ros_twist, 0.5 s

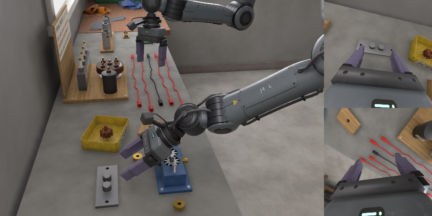R 460 -46 1030, 2 15 -99, 80 -60 -7, 94. L 497 412 922, 80 13 -59, 17 -99 0, 76. Base. Camera 385 1055 1465, 3 -87 -50, -100 -3 0

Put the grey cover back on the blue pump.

right_twist: {linear: {x: 0.000, y: 0.000, z: 0.000}, angular: {x: 0.00, y: 0.00, z: 0.00}}
right_gripper: {position: 0.094}
left_twist: {linear: {x: 0.012, y: 0.008, z: -0.005}, angular: {x: 0.00, y: 0.00, z: 0.00}}
left_gripper: {position: 0.076}
cmd_vel: {linear: {x: 0.000, y: 0.000}, angular: {z: 0.000}}
